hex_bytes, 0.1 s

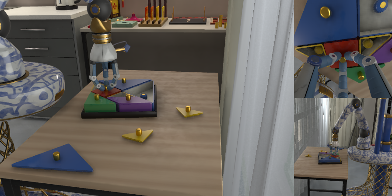R -150 346 915, -1 100 -1, 10 -1 -99, 9, tips 0 -13 146, 10 6 146, -12 7 146. Base. Camera 409, -1 40 92, 100 3 0

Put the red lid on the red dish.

800800800800800800E708007CE80C82C8218117D4821811800800800
